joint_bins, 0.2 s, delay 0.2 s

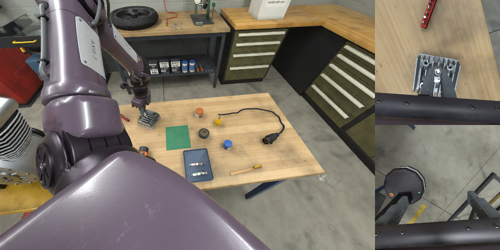R joints 31 122 -28 122 -81 27 108, 299 -463 287, 0 0 -100, 0 -100 0, 110. L joints -41 132 -27 95 -24 22 -127, 329 604 81, -10 15 -98, 90 43 -3, 11. Torso joints 835. Base. Head 43 53. Camera 108 51 659, 44 42 -80, 69 -73 0

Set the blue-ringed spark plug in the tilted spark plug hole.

128 128 128 128 128 128 128 255 137 128 113 139 147 110 103 0 128 128 128 128 128 128
